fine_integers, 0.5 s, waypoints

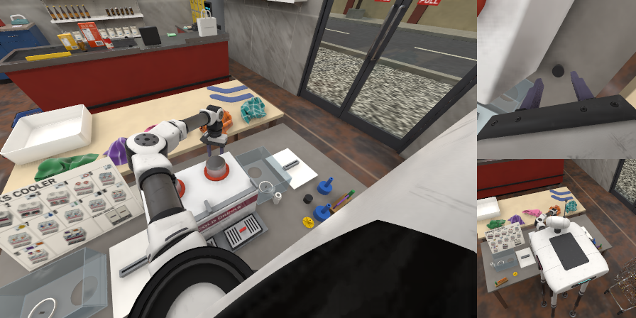R 787 -225 139, -14 15 -98, 71 70 1, 54. Base. Camera 238 -40 742, 58 -34 -74, -51 -86 0
78676,-22462,13903,-11405,-27203,-1304,5412,0,0,0

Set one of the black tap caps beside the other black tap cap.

79006,-22751,2896,-11279,-27433,-1258,5412,1,0,0
